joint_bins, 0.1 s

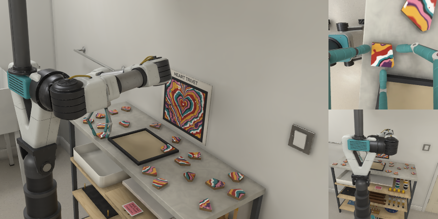R joints 96 4 -108 112 88 -72 138, 411 153 20, 0 0 -100, 86 -51 0, 57, tips 0 -35 199, 30 18 200, -30 17 200. Torso joints 389. Base. Camera -496 -1087 792, 68 63 -38, 69 -72 6

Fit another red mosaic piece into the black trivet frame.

128 128 128 128 128 128 128 79 128 131 128 126 127 128 130 126 128 128 128 128 128
